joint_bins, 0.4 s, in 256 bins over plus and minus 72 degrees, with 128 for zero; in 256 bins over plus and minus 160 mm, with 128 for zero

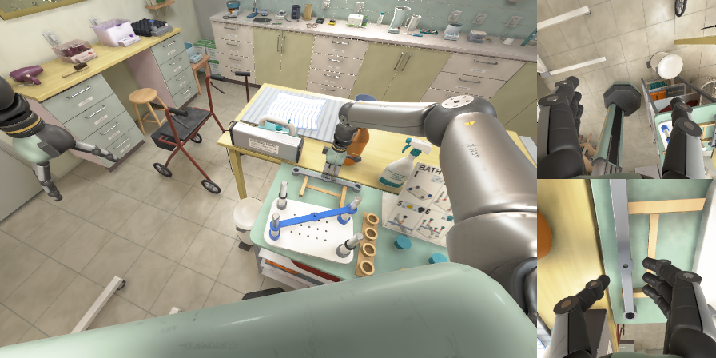R joints 89 37 -123 62 -59 14 -32, 618 -377 91, 0 0 -100, -88 48 0, 48, tips 0 -34 145, 23 31 147, 0 32 147, -23 31 147. L joints 136 55 -137 96 -81 24 -107, 517 429 365, -1 0 -100, 65 -76 -1, 126, tips 0 76 145, 23 -74 147, 0 -74 147, -23 -74 147. Torso joints 844. Base. Camera 130 -11 762, 59 -10 -80, -16 -99 0

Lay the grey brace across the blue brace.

127 127 128 126 128 129 128 96 128 128 128 128 128 128 128 128 128 128 128 128 128 128 128 128 128 128 128 255 128 128 128 128 128 128 128 128 128 128 128 128 128 128 128 128
